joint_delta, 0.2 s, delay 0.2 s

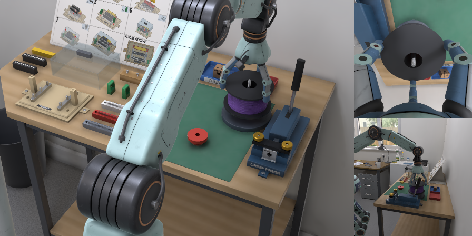R joints 24 50 59 4 64 -60, 586 -260 115, 1 0 -100, 82 58 1, 126, tips 0 -72 148, 64 36 147, -59 34 147. Torso joints 283. Base. Camera -693 -142 1024, 78 5 -63, 6 -100 0

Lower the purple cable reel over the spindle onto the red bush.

R499509507500484500485t501536500i450469495m546472494 B500500500
